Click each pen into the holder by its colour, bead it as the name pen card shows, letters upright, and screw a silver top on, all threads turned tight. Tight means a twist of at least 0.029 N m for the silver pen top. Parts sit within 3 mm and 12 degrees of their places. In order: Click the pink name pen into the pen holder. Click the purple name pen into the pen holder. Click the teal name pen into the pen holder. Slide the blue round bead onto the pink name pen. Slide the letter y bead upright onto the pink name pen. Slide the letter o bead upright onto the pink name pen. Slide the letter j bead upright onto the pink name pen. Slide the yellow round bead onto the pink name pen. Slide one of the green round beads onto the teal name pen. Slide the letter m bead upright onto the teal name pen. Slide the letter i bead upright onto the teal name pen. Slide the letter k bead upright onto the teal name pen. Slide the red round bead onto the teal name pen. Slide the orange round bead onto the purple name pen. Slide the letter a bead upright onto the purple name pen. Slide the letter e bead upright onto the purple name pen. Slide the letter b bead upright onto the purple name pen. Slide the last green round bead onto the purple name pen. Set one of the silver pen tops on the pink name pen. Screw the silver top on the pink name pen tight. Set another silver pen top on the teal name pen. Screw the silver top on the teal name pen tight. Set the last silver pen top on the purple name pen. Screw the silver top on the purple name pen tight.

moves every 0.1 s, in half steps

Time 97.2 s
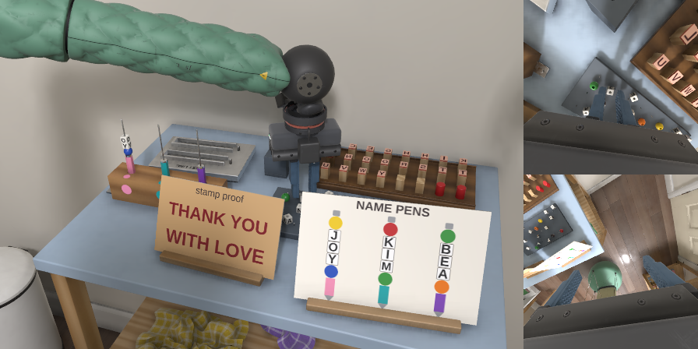C532 R587560355500600500584500446110e622533237 L513633436500600500599500510019e391545418

L497510499
hold
L497496499502500499481
hold
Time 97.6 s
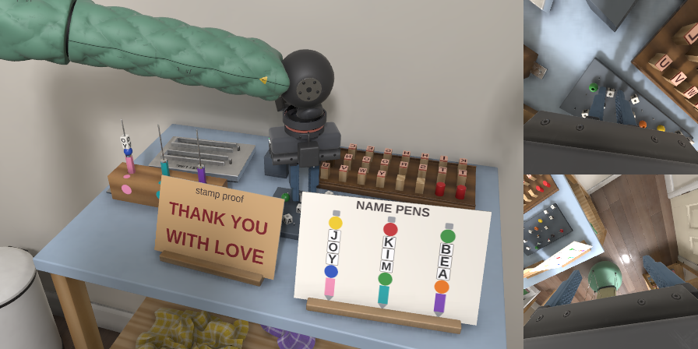C532 R587560355500600500584500446110e622533237 L513634436500600500599500510019e391545418

hold
hold
L497496499
L496482499
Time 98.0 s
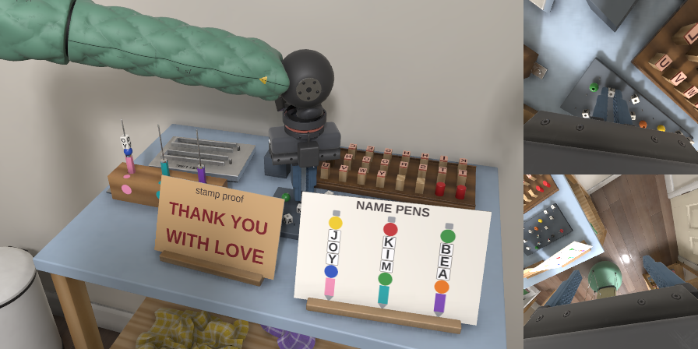C532 R587560355500600500584500446110e622533237 L513634436500600500599500510011e391545418

L492464501
L476440504500504500500
L456424507498508501500e466480493
L438422510497510499500e450478489
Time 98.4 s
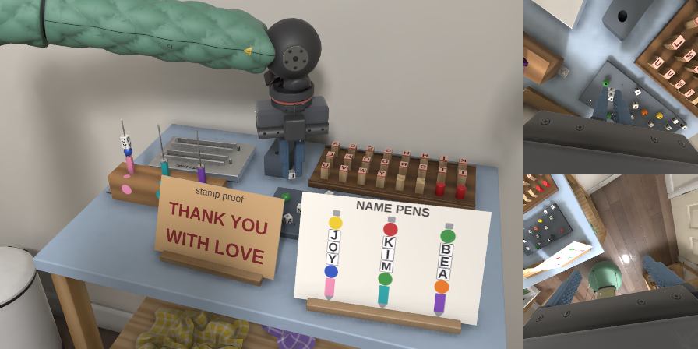C532 R587560355500600500584500446110e622533237 L506621437500600500600500506011e385541416

L429428514500512500500
L425430515500512500500
L425428515500512500500
L424430513500512500500
